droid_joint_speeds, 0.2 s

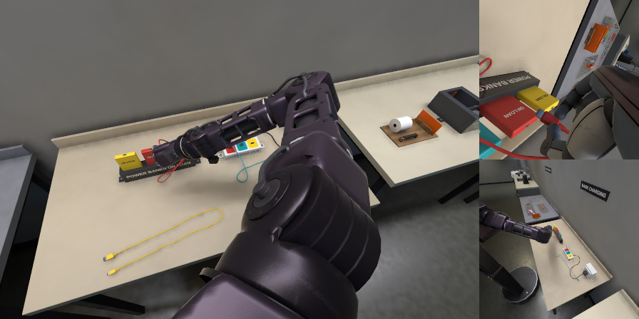R joints 34 75 -70 104 -7 -16 0, 500 -344 176, 77 -42 -48, 34 91 -24, 2, tips 16 27 91, 16 46 92, 6 38 53, -9 36 47, -19 36 43. Torso joints 804. Base. Head -61 53. Camera 86 -69 718, 29 -53 -80, -88 -48 0

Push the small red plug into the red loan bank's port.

[-0.93, -0.72, 1.34, -0.48, -0.98, -0.15, 0.48, 1.00, 0.000, 0.003, -0.005, 0.000, 0.000, 0.000, 0.000, 0.000, 0.000, 0.000, 0.000, 0.000, 0.000, 0.000, 0.000, 0.000, 0.000, 0.000, 0.00, 0.00, 0.00]
